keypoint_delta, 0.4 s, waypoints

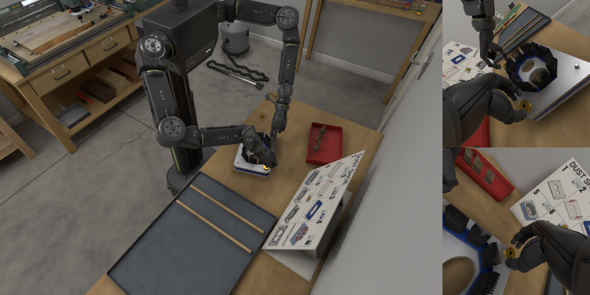R 148 954 675, -2 100 0, 94 1 -34, 27, tips 12 19 104, 20 59 106, 5 59 106, -9 34 49, -18 34 45. L 205 952 854, 0 100 0, 30 0 95, 27, tips 12 -21 104, 20 -60 106, 5 -59 106, -8 -35 48, -18 -34 44. Base. Camera 1873, -4 78 63, 100 5 0

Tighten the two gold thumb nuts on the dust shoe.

R498497497502500461505499539t500500500i500500500m500501500r500499505l501499505 L498498500462500501540500501t501501500i500500500m500500500r500502507l501501505 B500500500
